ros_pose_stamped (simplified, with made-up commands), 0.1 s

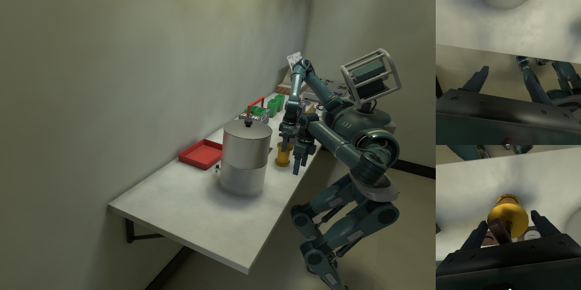R 343 -70 906, 0 -1 -100, 34 94 -1, 93. L 341 224 947, -1 0 -100, -54 -84 0, 81. Base. Camera 701 1349 1574, -1 -90 -44, -100 -2 6
right_pose: {position: {x: 0.3428, y: -0.0697, z: 0.9056}, orientation: {x: 0.171, y: 0.985, z: -0.003, w: 0.001}}
right_gripper: {position: 0.0926}
left_pose: {position: {x: 0.3412, y: 0.2238, z: 0.9474}, orientation: {x: 0.959, y: -0.282, z: -0.003, w: 0.000}}
left_gripper: {position: 0.0810}
base: {forward: 0.0000, left: 0.0000, turn_left: 0.000}

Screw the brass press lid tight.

right_pose: {position: {x: 0.3429, y: -0.0701, z: 0.9054}, orientation: {x: -0.076, y: 0.997, z: 0.001, w: -0.001}}
left_pose: {position: {x: 0.3413, y: 0.2237, z: 0.9470}, orientation: {x: 0.959, y: -0.282, z: -0.003, w: 0.000}}
base: {forward: 0.0001, left: 0.0001, turn_left: 0.000}
